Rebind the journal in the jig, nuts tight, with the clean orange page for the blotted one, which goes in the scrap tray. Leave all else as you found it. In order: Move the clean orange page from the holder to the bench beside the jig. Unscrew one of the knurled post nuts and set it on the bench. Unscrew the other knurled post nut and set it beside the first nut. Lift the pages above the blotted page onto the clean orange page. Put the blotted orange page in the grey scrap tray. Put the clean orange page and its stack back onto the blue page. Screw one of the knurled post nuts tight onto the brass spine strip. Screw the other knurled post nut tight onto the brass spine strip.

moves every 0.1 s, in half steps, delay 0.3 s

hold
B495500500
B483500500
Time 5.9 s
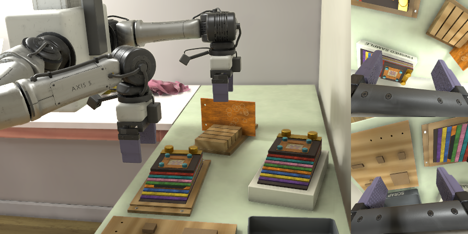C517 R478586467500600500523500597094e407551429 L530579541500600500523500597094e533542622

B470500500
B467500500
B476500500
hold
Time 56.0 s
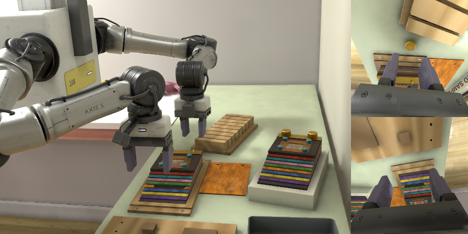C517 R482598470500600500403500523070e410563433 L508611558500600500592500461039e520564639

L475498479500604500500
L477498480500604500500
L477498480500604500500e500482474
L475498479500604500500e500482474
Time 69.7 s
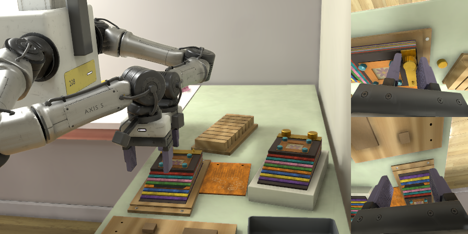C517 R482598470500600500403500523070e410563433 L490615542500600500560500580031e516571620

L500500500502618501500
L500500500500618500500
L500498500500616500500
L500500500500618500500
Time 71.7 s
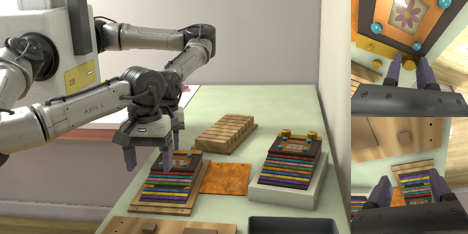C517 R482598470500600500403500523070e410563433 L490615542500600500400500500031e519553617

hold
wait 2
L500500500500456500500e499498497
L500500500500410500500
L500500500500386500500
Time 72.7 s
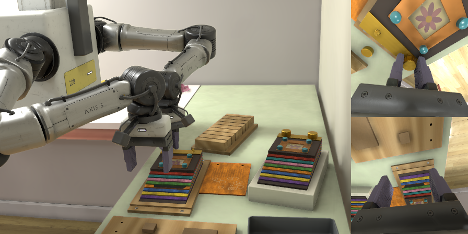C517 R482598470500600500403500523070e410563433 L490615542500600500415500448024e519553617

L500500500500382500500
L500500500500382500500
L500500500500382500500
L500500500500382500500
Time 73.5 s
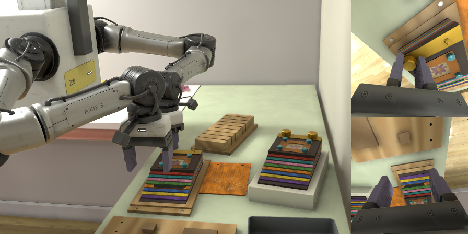C517 R482598470500600500403500523070e410563433 L490615542500600500561500421024e519560618

L500500500500382500500e497516501
L500500500500382500500
L500500500500384500500
L500500500500384500500
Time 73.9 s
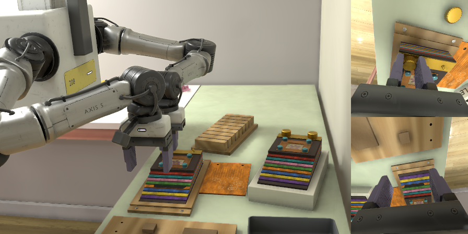C517 R482598470500600500403500523070e410563433 L490615542500600500600500492024e518565619

L500500500500382500500
L500500500501382498500
L500500500501382498500e493522500
L500500500500382500500
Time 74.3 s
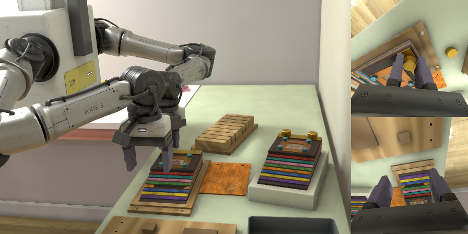C517 R482597470500600500403500523070e410563433 L490615542500600500573500568024e517569620

L500500500500382500500
L500500500500382500500
L500500500500390500510
L500500500500424500507e494516498
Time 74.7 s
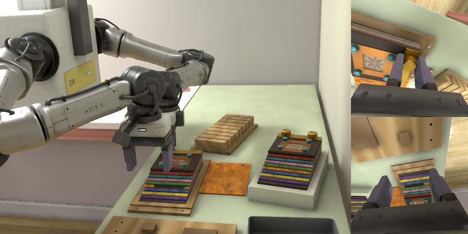C517 R482598470500600500403500523070e410563433 L490615542500600500499500600024e515574620

hold
L500500500500530500500
L498500499500582500500
L500500500500610500500
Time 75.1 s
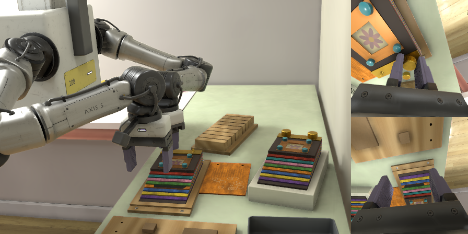C517 R482598470500600500403500523070e410563433 L490615542500600500439500579028e513580620

L500500500500618500500
L500500500500618500500e512466500
L500500500500618500500
L500500500500618500500
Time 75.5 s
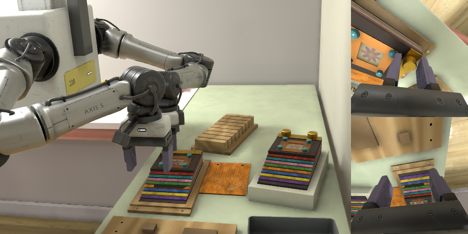C517 R482598470500600500403500523070e410563433 L490615542500600500491500600031e515577620

L500500500502618501500
L500500500502618501500
L501498498500618500500e507470497
L500500500500618500500
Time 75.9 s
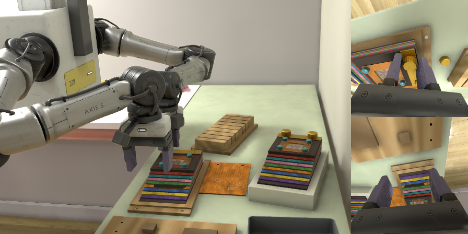C517 R482598470500600500403500523070e410563433 L490615542500600500568500573031e517570620

L500500500500618500500
L499500502500618500500
L500500500500616500500
L500500500500616500500
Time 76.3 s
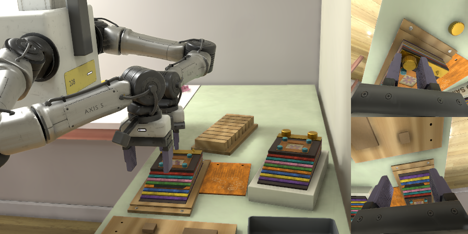C517 R482598470500600500403500523070e410563433 L490615542500600500600500499031e518565619

L500500500500618500500e502478494
L500500500500618500500
L500500500502618501500
L500500500500618500500
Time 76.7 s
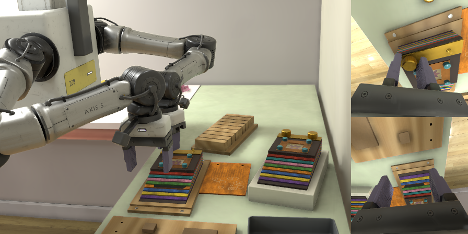C517 R482598470500600500403500523070e410563433 L490615542500600500567500426031e518561619

L500500500500618500500
L502500501500618500500e503480499
L500500500500618500500
L500498500500618500500
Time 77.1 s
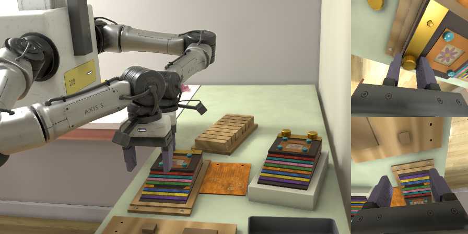C517 R482598470500600500403500523070e410563433 L490615542500600500500500400031e519558618

L500500500500616500500
L500500500500616500500
L500500500500610500469e501484498
L500500500500578500500
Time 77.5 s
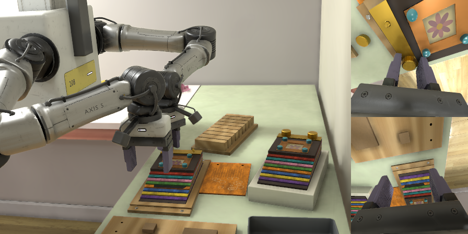C517 R482597470500600500403500523070e410563433 L490615542500600500419500441031e519554617

L500500500500540500500
hold
L500500500
L500500500500500500500
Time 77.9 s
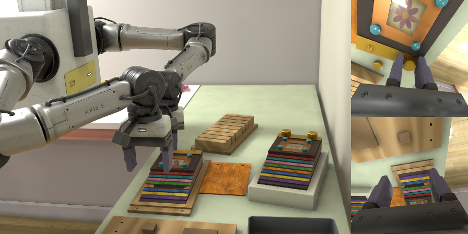C517 R482598470500600500403500523070e410563433 L490615542500600500400500502024e519552617

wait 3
L500500500500456500500
L500500500500410500500
L500500500500386500500
L500500500500384500500e499512502
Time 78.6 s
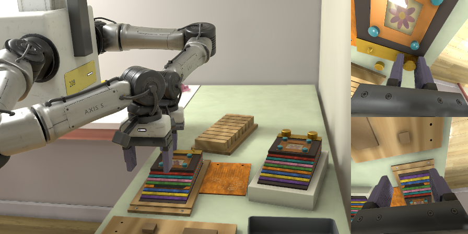C517 R482598470500600500403500523070e410563433 L490615542500600500400500503023e519552617

L500500500500382500500
L500500500500382500500
L500500500500382500500e499514502
L500500500500382500500
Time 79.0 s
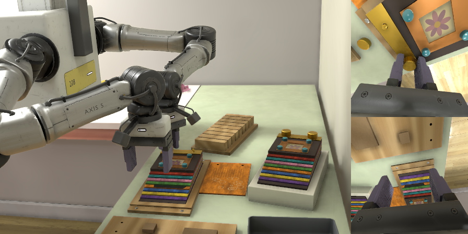C517 R482597470500600500403500523070e410563433 L490615542500600500427500431023e519554617

L500500500500382500500
L500500500500382500500
L500500500500382500500e499512504
L500500500500382500500
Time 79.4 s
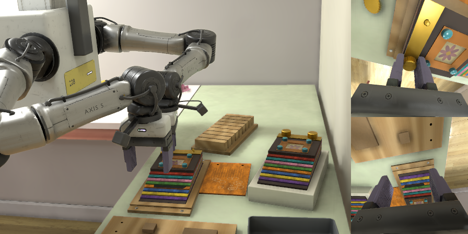C517 R482598470500600500403500523070e410563433 L490615542500600500503500400023e519557618

L500500500500382500500
L500500500500382500500
L500500500500382500500
L500500500500382500500
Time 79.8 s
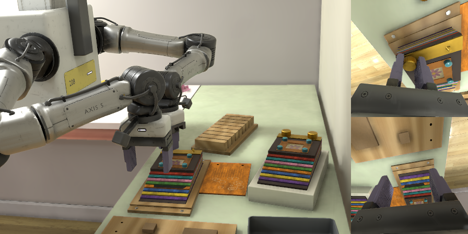C517 R482598470500600500403500523070e410563433 L490615542500600500576500435023e519560618

L500500500500382500500e496520502
L500500500501382498500
L500500500501384498500
L500500500500384500500
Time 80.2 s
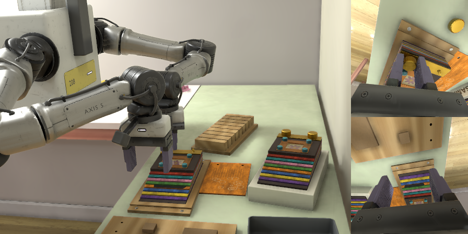C517 R482598470500600500403500523070e410563433 L490615542500600500599500513023e518565619

L500500500500382500500e494522501
L500500500500382500500
L500500500500382500500
L500500500500382500500
